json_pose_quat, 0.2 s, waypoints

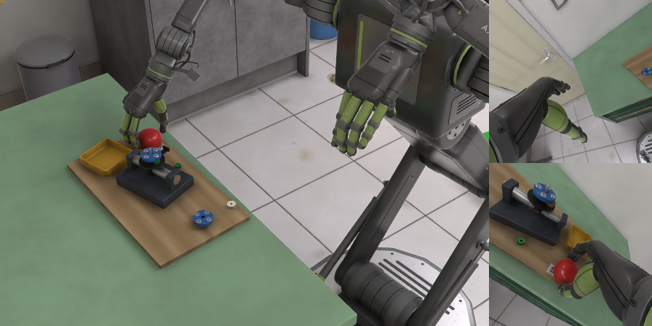R 421 -413 855, 0 0 -100, 100 1 0, 62, tips 15 8 124, 24 85 125, 6 85 125, -10 42 57, -22 41 51. L 378 188 1184, 0 0 -100, -100 0 0, 96, tips 15 12 123, 21 -106 124, 4 -106 125, -13 -107 122, -28 -104 102. Base. Camera 1082 761 1847, -48 -60 -63, -76 65 -3
{"right": {"position": [0.421, -0.413, 0.855], "rotation": [0.000, 0.704, 0.710, 0.001], "gripper": 0.062, "thumb": [0.015, 0.008, 0.124], "index": [0.024, 0.085, 0.125], "middle": [0.006, 0.085, 0.125], "ring": [-0.010, 0.042, 0.057], "little": [-0.022, 0.041, 0.051]}, "left": {"position": [0.378, 0.188, 1.184], "rotation": [0.000, -0.707, 0.707, -0.001], "gripper": 0.096, "thumb": [0.015, 0.012, 0.123], "index": [0.021, -0.106, 0.124], "middle": [0.004, -0.106, 0.125], "ring": [-0.013, -0.107, 0.122], "little": [-0.028, -0.104, 0.102]}, "base": [0.000, 0.000, 0.000]}

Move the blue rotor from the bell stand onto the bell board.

{"right": {"position": [0.422, -0.412, 0.881], "rotation": [0.001, 0.704, 0.710, 0.001], "gripper": 0.065, "thumb": [0.015, 0.007, 0.124], "index": [0.024, 0.087, 0.125], "middle": [0.006, 0.087, 0.125], "ring": [-0.010, 0.041, 0.062], "little": [-0.022, 0.039, 0.056]}}
